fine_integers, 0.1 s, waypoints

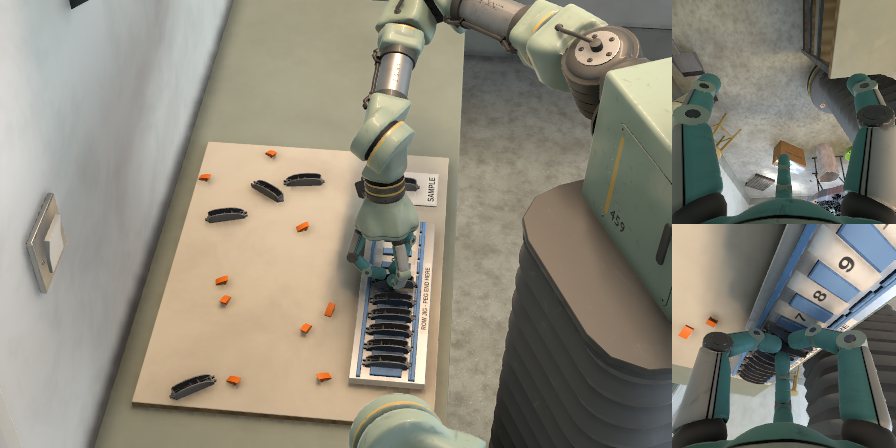R 310 -285 867, 2 25 -97, -90 42 9, 13, tips 0 -12 131, 14 6 133, -15 6 133. L 522 292 1106, 0 0 -100, 0 -100 0, 142, tips 0 82 147, 71 -41 147, -71 -41 147. Base. Camera 722 750 2113, -21 -67 -71, -95 31 -1
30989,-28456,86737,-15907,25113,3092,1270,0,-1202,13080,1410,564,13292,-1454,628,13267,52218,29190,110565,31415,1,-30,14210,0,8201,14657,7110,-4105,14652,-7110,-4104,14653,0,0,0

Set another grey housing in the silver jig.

30995,-28710,86239,-15964,25255,2930,0,0,-1281,13144,786,470,12949,-940,577,13021,52209,29260,110550,31406,-3,-29,14210,0,8202,14656,7110,-4105,14652,-7110,-4105,14652,51,14,7
